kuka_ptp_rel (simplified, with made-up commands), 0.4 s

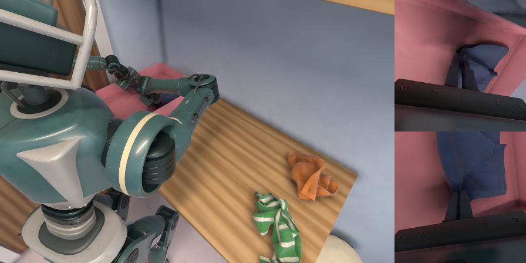R joints 85 5 -108 83 -128 58 22, 547 73 813, 54 18 -82, 82 -34 46, 4. L joints 82 43 -100 83 -105 49 114, 607 214 806, 42 -18 -89, 82 -34 46, 9. Torso joints 336. Base. Camera -176 -405 1475, 65 23 -72, 35 -94 2

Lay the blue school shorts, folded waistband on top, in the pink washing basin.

R: PTP_REL {A1 -0.16, A2 -0.12, A3 -0.16, A4 0.09, A5 -0.66, A6 0.00, A7 0.53}
R: GRIP(5.2)
L: PTP_REL {A1 -0.04, A2 -0.02, A3 0.02, A4 0.00, A5 -0.05, A6 0.00, A7 0.04}
L: GRIP(5.1)
